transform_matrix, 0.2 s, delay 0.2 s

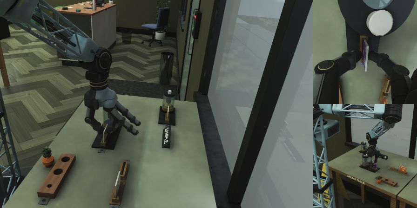R 487 -245 923, 10 -1 -100, 97 -22 10, 11, tips 0 -18 176, 30 123 158, 0 16 178, -30 122 160. Camera 521 -1028 1446, 18 87 -46, 98 -16 8
matrix: 0.221 0.971 0.096 0.487 0.975 -0.221 -0.013 -0.245 0.009 0.097 -0.995 0.923; gripper: 0.011; thumb: 0.000 -0.018 0.176; index: 0.030 0.123 0.158; middle: 0.000 0.016 0.178; ring: -0.030 0.122 0.160

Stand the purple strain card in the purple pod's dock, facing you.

matrix: 0.221 0.970 0.096 0.487 0.975 -0.221 -0.013 -0.246 0.009 0.096 -0.995 0.924; gripper: 0.012; thumb: 0.000 -0.019 0.176; index: 0.030 0.126 0.156; ring: -0.030 0.125 0.157
